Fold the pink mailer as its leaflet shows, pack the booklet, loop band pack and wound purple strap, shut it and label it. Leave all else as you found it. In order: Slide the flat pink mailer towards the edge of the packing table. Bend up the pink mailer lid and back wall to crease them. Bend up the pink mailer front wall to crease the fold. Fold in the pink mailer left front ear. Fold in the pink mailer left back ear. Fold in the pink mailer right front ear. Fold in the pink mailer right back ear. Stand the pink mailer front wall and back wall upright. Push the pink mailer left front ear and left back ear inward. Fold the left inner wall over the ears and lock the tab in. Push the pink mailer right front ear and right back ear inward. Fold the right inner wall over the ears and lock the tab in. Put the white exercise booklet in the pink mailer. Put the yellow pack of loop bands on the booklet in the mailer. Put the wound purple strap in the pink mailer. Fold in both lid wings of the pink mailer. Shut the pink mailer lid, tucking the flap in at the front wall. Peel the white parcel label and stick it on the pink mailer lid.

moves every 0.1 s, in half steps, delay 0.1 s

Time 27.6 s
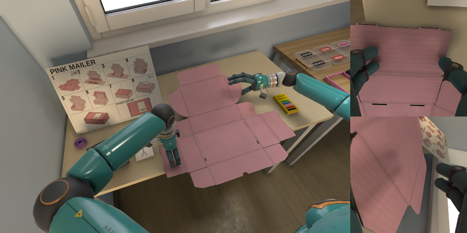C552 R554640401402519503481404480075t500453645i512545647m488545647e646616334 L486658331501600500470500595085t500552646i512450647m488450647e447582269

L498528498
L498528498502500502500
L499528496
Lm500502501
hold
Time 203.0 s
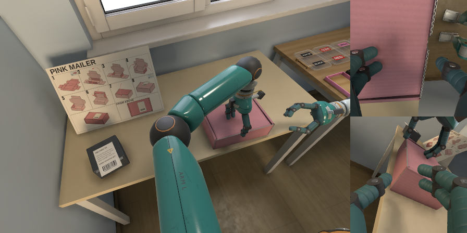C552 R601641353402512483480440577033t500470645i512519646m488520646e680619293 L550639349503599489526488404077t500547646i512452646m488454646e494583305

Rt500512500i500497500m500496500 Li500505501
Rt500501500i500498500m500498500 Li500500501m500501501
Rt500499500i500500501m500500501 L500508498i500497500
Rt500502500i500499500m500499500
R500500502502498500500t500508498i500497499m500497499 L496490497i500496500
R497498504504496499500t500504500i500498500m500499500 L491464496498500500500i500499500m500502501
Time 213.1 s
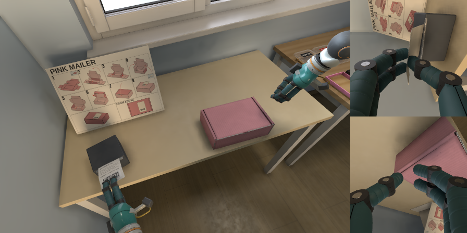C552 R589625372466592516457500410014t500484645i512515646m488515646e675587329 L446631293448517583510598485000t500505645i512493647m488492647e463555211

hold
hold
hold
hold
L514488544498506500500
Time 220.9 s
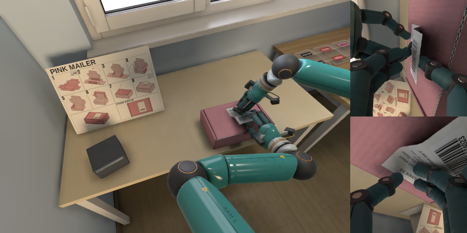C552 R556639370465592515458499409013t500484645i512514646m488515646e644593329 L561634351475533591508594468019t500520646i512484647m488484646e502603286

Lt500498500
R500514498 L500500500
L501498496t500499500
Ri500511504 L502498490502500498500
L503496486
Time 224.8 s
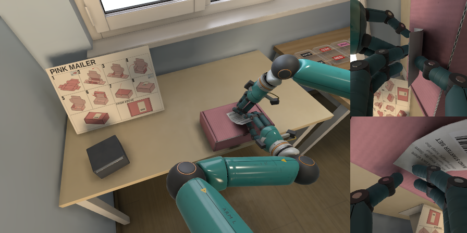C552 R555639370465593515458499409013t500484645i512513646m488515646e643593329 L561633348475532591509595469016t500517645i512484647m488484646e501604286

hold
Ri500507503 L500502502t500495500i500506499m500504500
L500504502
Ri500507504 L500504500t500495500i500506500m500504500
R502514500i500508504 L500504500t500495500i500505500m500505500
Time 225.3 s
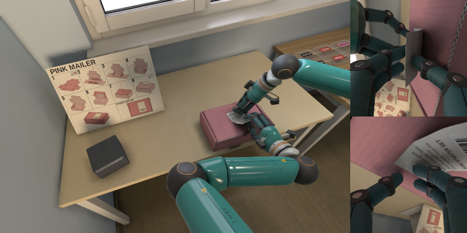C552 R556639370465593515458499409013t500484645i512514646m488515646e643593329 L561634348475532591509595469008t500513646i512489646m488487646e501604286

L500504500t500495500i500505500
L500506500t500495500i500505500m500505500
Lt500495500i500504500m500505500
Ri500509503 L500504500t500499499i500501499m500501500
R502514500 Lt500496498i500504498m500501499
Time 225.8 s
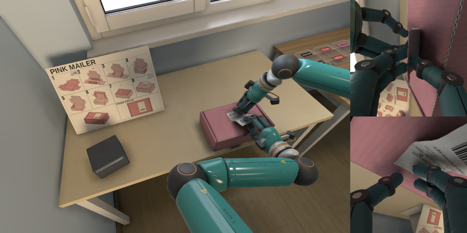C552 R556639370465592515458499409013t500484645i512514646m488515646e644593329 L561634348475532591509595469000t500508646i512493648m488493647e502605285

Lt500493496i500506497m500503498
hold
L500502500t500493497
Ri500509503 Lm500503499
Li500506498
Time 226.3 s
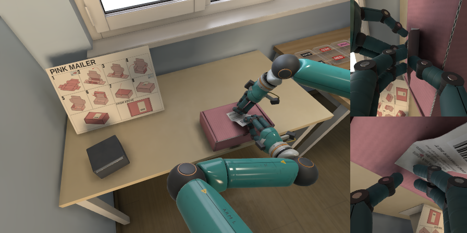C552 R556639370465592515458499409013t500484645i512514646m488515646e644593329 L561635348475532591509595469000t500508645i512493647m488493646e502605285

hold
Ri500509504
R500512498
R500500500i500510504 L500500502
R500488502
R495478505 L497500505500502500500
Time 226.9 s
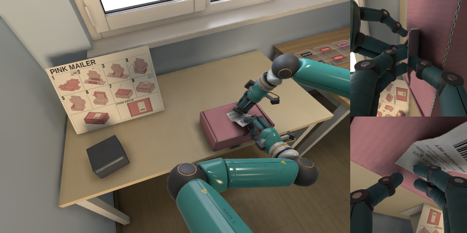C552 R556639370465593515458499409014t500484645i512516648m488515646e644593330 L561635348475532591509595469000t500507645i512493647m488493646e502605285

R490474510i500498499 L496500507500504500500
R487480512500498498500i500493497 L494500511500506500500
R487486514i500492497 L491500515500508500500
R489492512500498498500 L489500516500508500500e482482496
R490494508 L491500515500508500500
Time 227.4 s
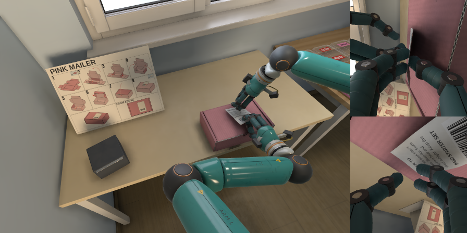C552 R554634373466593515459500409015t500484645i512518648m488515646e639589330 L560635350479532592508595469000t500507645i512494647m488493646e499604284

L494500509
L497502504
hold
hold
hold
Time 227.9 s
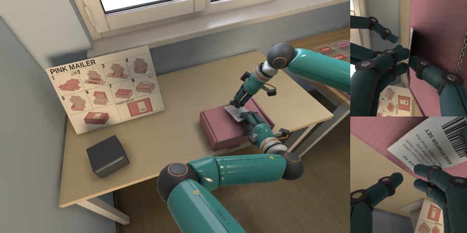C552 R552633374467593515460500409014t500484645i512515647m488515646e637588329 L558635352482532593507595468000t500507645i512494647m488493646e497601284

Lm500504498
hold
L500500498
hold
hold
hold
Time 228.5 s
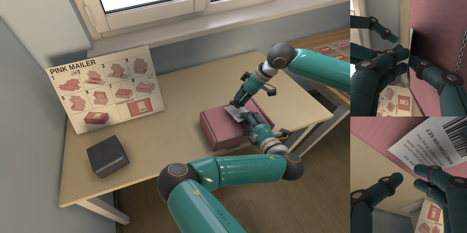C552 R552633374467593515460500409014t500484645i512515647m488515646e637588329 L558635352482532593507595468000t500507645i512494647m488493646e497601284

R500508500 L502502502
R500514500502498502500 L504504503
R500516502
R500514502 L502502502
R500510500
L500500500
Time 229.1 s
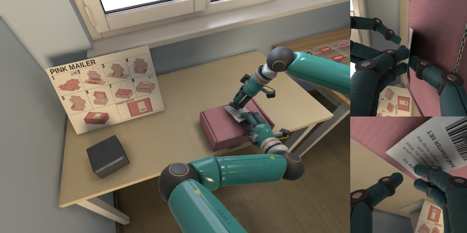C552 R552636374466593515460500408014t500484645i512515647m488515646e638590329 L559635353482532593507595468000t500507645i512494647m488493646e497602284

hold
hold
R500502500
R500508500
R500514500
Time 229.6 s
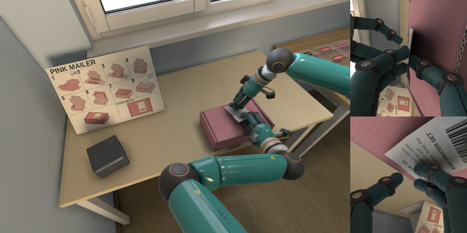C552 R552636374466593515460500408014t500484645i512515647m488515646e638590329 L559635353482532593507595468000t500507645i512494647m488493646e497602284

R500516500
R500514500
R500514500
R500514500
R502514500
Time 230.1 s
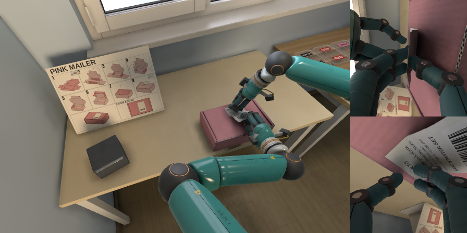C552 R552639374465593515461500408013t500484645i512514646m488515646e638591329 L559635353482532593507595468000t500507645i512494647m488493646e497602284

hold
hold
R502512502i500503502
hold
Ri500504502
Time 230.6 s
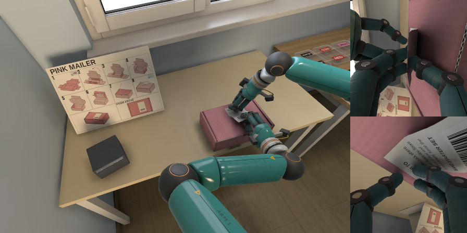C552 R552639374465593515461500408013t500484645i512513645m488515646e638592329 L559635353482532593507595468000t500507645i512493647m488494646e497602284

hold
Ri500504503
Ri500505503 Lt500496498i500505498m500502499
R502514500 Lt500499500i500502500m500501500
L500498502t500501500i500499500m500499500
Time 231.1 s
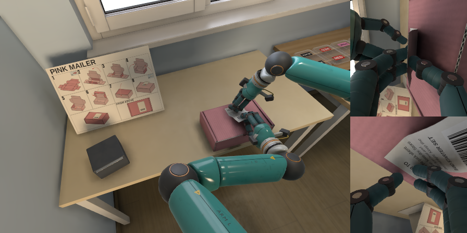C552 R552639374465593515461500408013t500484645i512513646m488515646e638591329 L559635353482532593507595468000t500507645i512493647m488494646e497602284

Ri500506503 Lt500502500i500498500m500498500
L500498502t500503500i500496500m500496500
Lt500504500i500495500m500495500
Ri500507504 L500498502t500509500i500492500m500493501
Lt500509500
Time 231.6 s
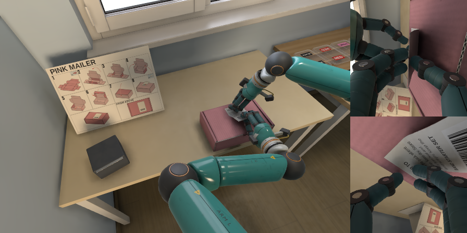C552 R552639374465593515461500408013t500484645i512513646m488515646e638592329 L559635353482532593507595468004t500511646i512490647m488490646e497601284

Ri500508504 Lt500508500
L500500502m500498500
hold
Ri500509504 Lm500499500
Lt500500499
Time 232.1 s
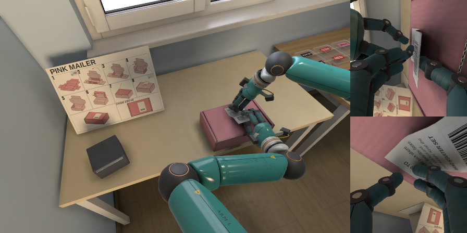C552 R552639374465593515461500408013t500484645i512513646m488515646e638591329 L559634353482532593507595468019t500520645i512484647m488485646e497601284

hold
Lt500499500
R500514500i500510503 Lt500499500
Lt500499501
Lt500498500
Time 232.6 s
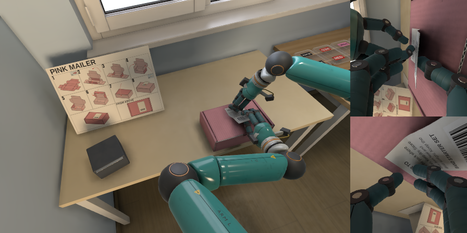C552 R552639374465593515460500408013t500484645i512514647m488515646e638591329 L559634353482532593507595468018t500519645i512484647m488485646e497601284

R500514500 L499502504t500498500
Ri500510504 Lt500499500
Lt500499501
hold
hold
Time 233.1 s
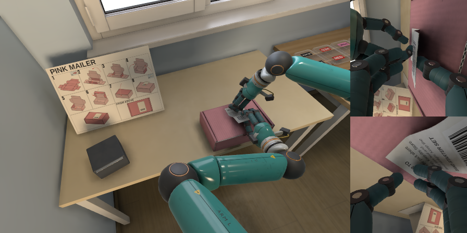C552 R552639374465593515460500408014t500484645i512515646m488515646e638591329 L559635353482532593507595468016t500517645i512484647m488485646e497601284

hold
hold
L498500500502496488500
L496500499505492474500t500501500
Ri500510503 L496500499507490467500e496520487
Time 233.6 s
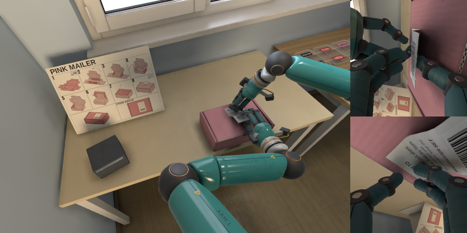C552 R552639374465593515460500408014t500484645i512515647m488515646e638591329 L559634353482532593510595469015t500516646i512484647m488485646e497602284

L496500499507488467500
L496502499507488467500t500500499
L496504497506488469500
L496502497506490469500e498520487
L496500497506490471500
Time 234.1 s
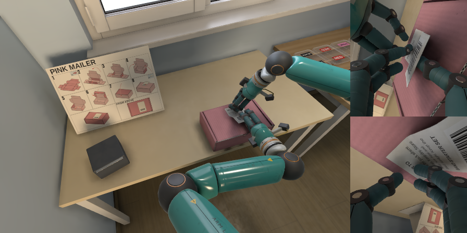C552 R552639374465593515460500408014t500484645i512515647m488515646e638591329 L558635352482532593541588477017t500518646i512484647m488485646e496609280

L498500500504494480500
hold
hold
Lt500498499
hold
Lt500497500
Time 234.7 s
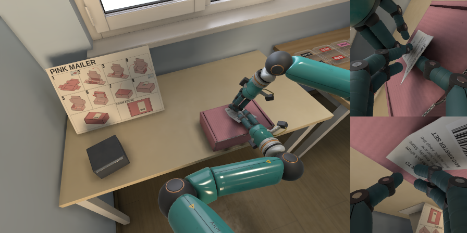C552 R552639374465593515460500408014t500484645i512515646m488515646e638591329 L558635352483532593555582482017t500518645i512484647m488485646e496611278

L500500498
hold
hold
hold
R500516498 Lt500499499
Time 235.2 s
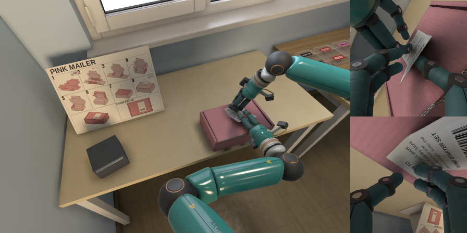C552 R552639374465593515460500408014t500484645i512515646m488515646e638591329 L558634352483532593555582482015t500516646i512484647m488485646e496611278

R500518498 Lt500501500
R500520498i500509504
R500522498
hold
R502524500i500510504
hold
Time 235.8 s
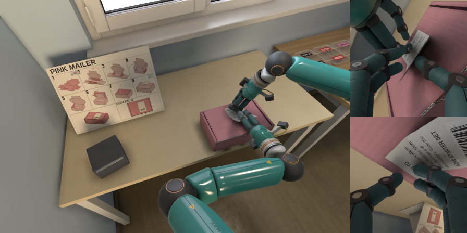C552 R552639374465592515461500408013t500484645i512514646m488515646e638592329 L558634352483532593555582482016t500517646i512484647m488485646e496611278

hold
Ri500511504
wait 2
L500500502496500499500
Ri500511505 L500500498490500498500
L501500496487500495500
L501502496485500495500
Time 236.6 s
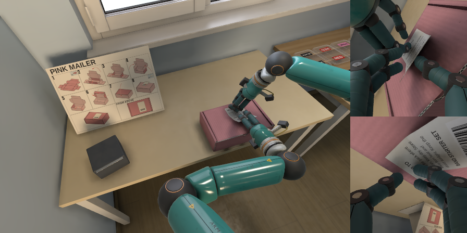C552 R552639374465592515461500408014t500484645i512514646m488515646e638592329 L558634351483537592556580478016t500517646i512484647m488485646e496611278

Ri500512505 L500502498485500495500
L500500498485500495500e499486506
L501500496487500495500
L501500496487500495500
L501502496486500497500
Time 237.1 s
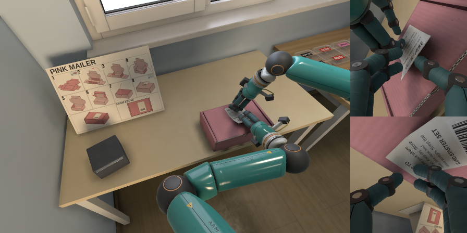C552 R552639374465592515461500408014t500484645i512515647m488515646e638591329 L559635349485549586559574468016t500517646i512484647m488485646e495608279

Ri500512504 L500500498488500498500
L500502500491500496500
Ri500513504 L500502500495500497500
L500502502496500499500
hold
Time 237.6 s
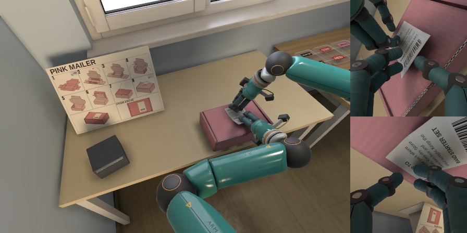C552 R552639374465592515461500408014t500484645i512515646m488515646e638591329 L559635348486556581561570462016t500517646i512484647m488485646e495607280

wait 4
Ri500513505 L498502502
L497502504
hold
hold
hold
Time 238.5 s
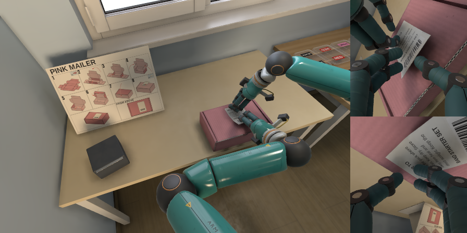C552 R552639374465592515461500408014t500484645i512515646m488515646e638591329 L559635349486557581561570461016t500517646i512484647m488485646e495607280

L504500489
L505496474500500502500e500498502
R500522498 L496492467498506510500e490488498
R502516498498502498500 L482486466498512518500t500504500i500497499m500496500e475476493
R503506495 L463478460498522532500t500512500i500488499m500487500
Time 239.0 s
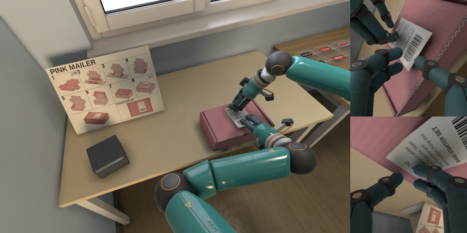C552 R552639374465592515460500408014t500484645i512515647m488515646e638591329 L559633343486557581556572459016t500517646i512484647m488484646e495606280

R506494489 L445472457497532546500m500488500
R510490471498500498500 L435468457496534550500t500508500
R512494460i500504500 L430470464495532544500e429422445
R512506462i500492497 L414476481496524530500e422418421
R507516475i500489496 L396480500495516513500e423418397
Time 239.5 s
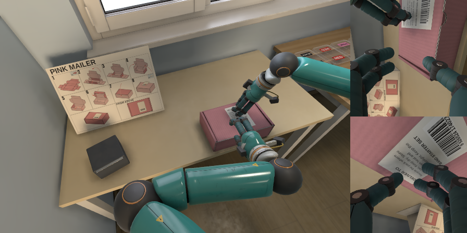C552 R554637368466593514460499408019t500484645i512526651m488515646e642592329 L542625333488553584512584448040t500529646i512472646m488472647e479591270

R505522487 L386486510495512503500e432418382
R501518496i500495498 L383486515496512501500
Ri500496499 L384486518496510501500
L393486517496508499500
Ri500497500 L424490511496508497500
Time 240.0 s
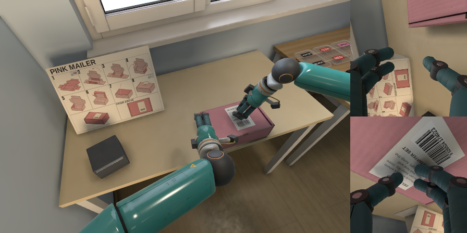C552 R555639365466593514460499408014t500484645i512516646m488515646e644594329 L512622336495556582503583444040t500529646i512472646m488472647e463570241

R505508503 L456494508
R506498499 L481498504
R508486491
R509484473i500499501
R512492458i500501500
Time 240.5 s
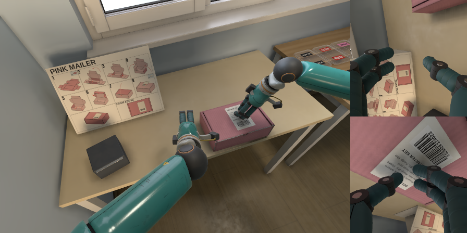C552 R556638363466593514460499408013t500484645i512514646m488515646e645594329 L503620337498558582502582442040t500529646i512472646m488472647e461564233

R512508462i500501500
R507518477
R502520488
R501516496
R500512500i500501501
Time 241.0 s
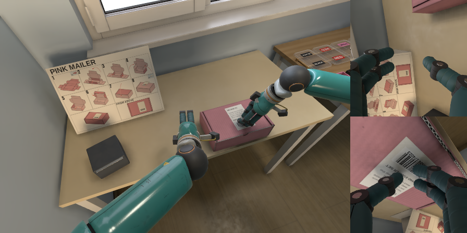C552 R558640356466593514460499408013t500484645i512513646m488515646e650596329 L503620337498557582502582443040t500529646i512472646m488472647e461564233

Ri500502501
Ri500503502
Ri500504502
Ri500504503
Ri500505503
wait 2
R502512500i500506503
R502514500
R502516502i500507503
R501516506i500507504
R500516510i500508504
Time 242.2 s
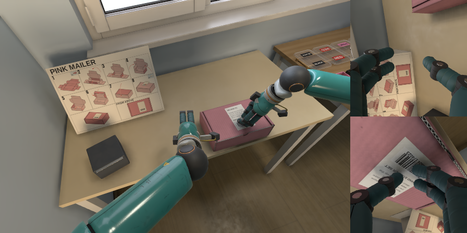C552 R558640356466593514460499408013t500484645i512513645m488515646e650597329 L504620337498557582502582443040t500529646i512472646m488472647e461564233

R497516516
R493518523i500507504
R493518527
R492518531
R491518533
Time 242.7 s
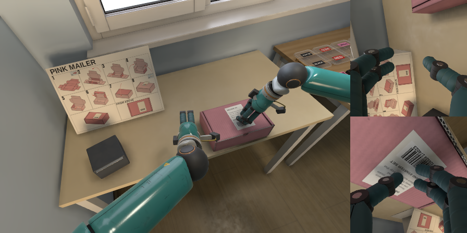C552 R557639359466593513460498408015t500484645i512518647m488515646e647596329 L504620337498557582502582443040t500529646i512472646m488472647e461564233

R491520533i500500502
R491520533i500498501
R494518531i500497501
R493518533i500495500
R493518533i500494500
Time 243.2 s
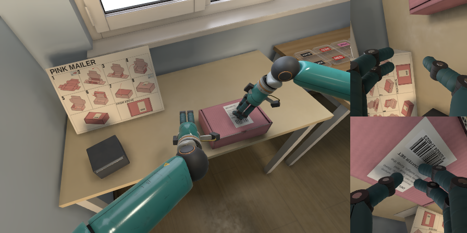C552 R554639366466593512460498408017t500484645i512521648m488515646e643594329 L504620337498557582502582443040t500529646i512472646m488472647e461564233

R494518531i500492499
R494518529i500491499
R497518528i500491499
R497518524i500492499
R498516518i500492499
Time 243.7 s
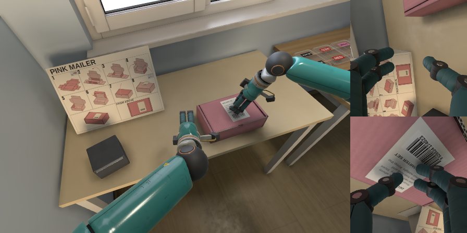C552 R552639373466593513460498408015t500484645i512517648m488515646e637592329 L504620337498557582502582443040t500529646i512472646m488472647e461564233

R502516513i500494499
hold
hold
Ri500499500
hold
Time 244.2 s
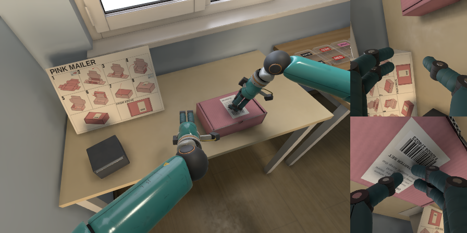C552 R552640375466593513460498408012t500484645i512512646m488515646e636591328 L504620337498557582502582443040t500529646i512472646m488472647e461564233

R504494503500502500500i500500501
R509484504500504500500i500501501
R520472502496508499500t500492500i500511501m500509500
R537464497490516500500t500487500i500516500m500513500
R558460493484526501500m500512500
R581464492478534500500
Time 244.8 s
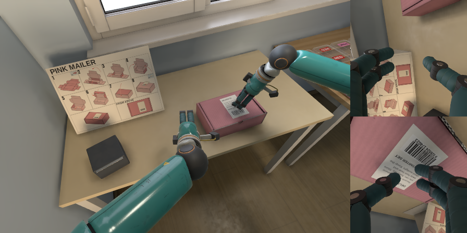C552 R557634375467594512454495412026t500477646i512520647m488521646e640590330 L503620337498557582502582443040t500529646i512472646m488472647e461564233

R596466490471540500500
R602466488469544500500
R606468488469546500500
R606468488469544500500
R606468488467544502500e581490492
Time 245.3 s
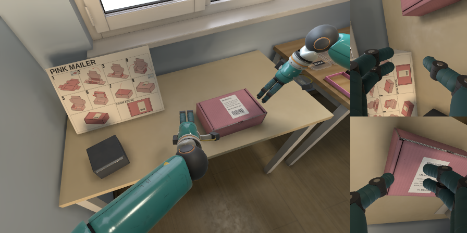C552 R582625372469595502424477439040t500471645i512528647m488528646e660589331 L503620337498557582502582443040t500529646i512472646m488472647e461564233

R606466488467546502500
R582474490476536499500
R538490495488516500500
hold
hold
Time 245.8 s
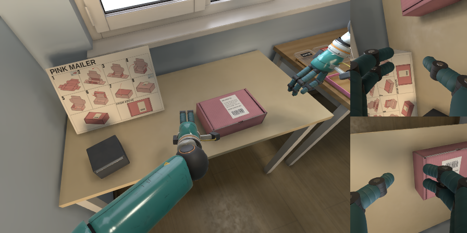C552 R604617369467594491410466473040t500471645i512528647m488528646e677587328 L504620337498557582502582443040t500529646i512472646m488472647e461564233

R500500500
R480506506508488500500t500508500i500492500m500492500
R443518519523466498500t500512500i500488500m500488500
R413526530533450498500t500512500i500489500m500488500
R404528532535444499500t500503499i500497499m500498499
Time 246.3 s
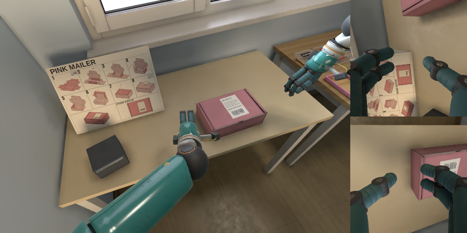C552 R599619371468595494414468461028t500477646i512522647m488522647e673587330 L504620337498557582502582443040t500529646i512472646m488472647e461564233

R408528533535446501500t500503500i500497500m500498500
R410528531536446501500t500502500i500498500m500498500
R411528529536446501500t500507498i500495499m500495499
R409528527535450501500t500501500i500499500m500499500
R417532518526462501500t500504499i500497499m500498499
